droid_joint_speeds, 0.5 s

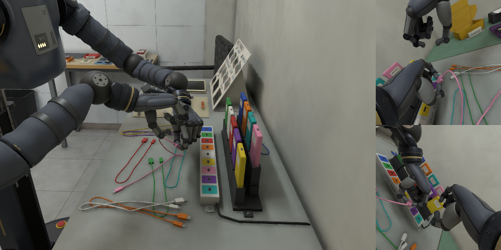R joints 19 45 -43 134 3 -62 33, 488 -137 935, 49 -3 -87, 78 47 42, 15, tips 17 26 107, 17 68 108, 7 44 74, -10 41 66, -22 40 59. L joints 42 22 -62 91 71 -41 -16, 494 -82 845, -4 -37 -93, -42 85 -33, 4, tips 18 -33 106, 18 -60 108, 7 -45 63, -10 -43 56, -22 -42 51. Torso joints 704. Base. Camera 536 -781 1265, -3 90 -44, 100 4 1

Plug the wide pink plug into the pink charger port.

[0.23, 0.05, -0.40, 0.04, 0.19, 0.30, -0.57, 0.85, 0.000, 0.000, 0.000, 0.000, 0.000, 0.000, 0.000, 0.000, 0.000, 0.000, 0.000, 0.000, 0.000, 0.000, 0.000, -0.55, 0.28, 0.28, 0.35, 0.06, 0.53, 0.33, 1.00, 0.001, -0.004, -0.002, 0.001, 0.006, -0.004, 0.000, 0.000, 0.000, 0.000, 0.000, 0.000, 0.000, 0.000, 0.000, 0.001, 0.000, 0.000, 0.000]
